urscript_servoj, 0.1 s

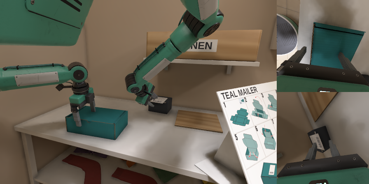R joints 75 28 -124 81 25 -73 42, 697 -308 96, 61 -52 -60, -44 41 -80, 40. L joints 38 17 -68 93 33 -86 -43, 529 10 76, 18 -5 -98, 94 -29 19, 107. Torso joints 819. Base. Camera -163 -215 377, 97 -1 -26, -1 -100 2
servoj([1.3083, 0.4963, -2.1637, 1.4117, 0.4374, -1.2749, 0.7320]) # right
rq_move(162) # right
servoj([0.6579, 0.2965, -1.1807, 1.6208, 0.5683, -1.4982, -0.7463]) # left
rq_move(8) # left
set_torso([0.819])
set_base([0.000, 0.000, 0.0000])

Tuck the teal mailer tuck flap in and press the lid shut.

servoj([1.2815, 0.4895, -2.1581, 1.3774, 0.3848, -1.2630, 0.7113]) # right
servoj([0.6590, 0.2939, -1.1802, 1.6134, 0.5768, -1.5041, -0.7496]) # left
set_torso([0.818])
set_base([0.000, 0.000, -0.0002])
